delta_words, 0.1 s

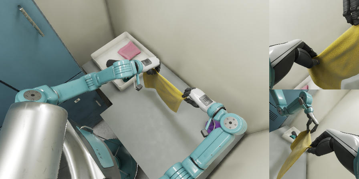R 188 655 268, -26 86 43, -45 -50 74, 0, tips 20 36 125, 21 52 126, 7 48 126. L 63 656 413, 29 94 19, -77 35 -54, 0, tips 16 -35 124, 22 -49 125, 5 -47 125. Base. Camera 1744, -6 90 43, 100 7 0

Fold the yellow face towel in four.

R right 3 down 1 near 2 tipaway 0t499532486i497479489m498489494 L left 2 down 1 away 3 tipaway 0t503471487i497520490m500509495
